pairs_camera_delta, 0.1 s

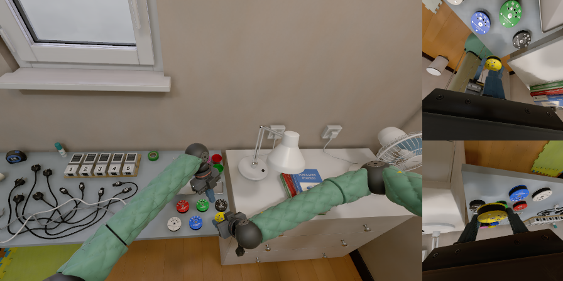R 45 328 845, -36 13 92, -87 30 -38, 59. L 3 234 810, 26 87 41, 71 -46 53, 0. Camera 1719, 7 -71 -70

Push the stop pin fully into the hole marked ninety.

R: position x=-1 y=+17 z=+17 rotation rx=+0.4 ry=-5.3 rz=-5.3 grip=-14 | L: position x=-16 y=-25 z=+1 grip=+1
